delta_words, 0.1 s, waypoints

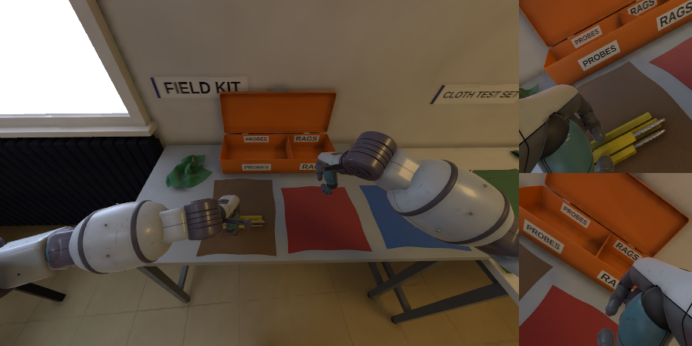R 216 484 428, 0 100 0, -1 0 100, 10, tips 24 36 133, 26 79 135, 9 54 92. L -83 603 348, 12 99 0, 1 -1 -100, 9, tips 24 -37 133, 26 -80 136, 9 -54 92. Base. Head 0 45. Camera 1447, 0 71 71, 100 0 0

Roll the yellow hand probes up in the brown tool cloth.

R left 4 down 3 near 5 ccw 4t500499500i500500500m500500500 L up 21 tipaway 0 open 1t500500500i500500500m500500500 B500500499 E501497
